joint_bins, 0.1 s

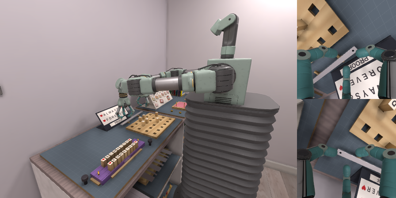R joints 83 19 -90 62 -126 102 101, 620 -142 92, -1 0 -100, 1 100 0, 43, tips 0 -30 133, 26 14 132, -25 15 133. L joints 84 17 -92 58 -124 101 87, 627 130 93, -1 0 -100, 23 97 -1, 43, tips 0 30 133, 25 -15 133, -26 -15 133. Torso joints 382. Base. Camera 34 850 492, 46 -84 -28, -88 -48 -2

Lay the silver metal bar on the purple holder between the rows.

125 121 128 110 130 123 117 77 128 128 128 128 128 128 128 128 128 124 122 129 114 128 123 131 77 128 128 128 128 128 128 128 128 128 128 128 128 128
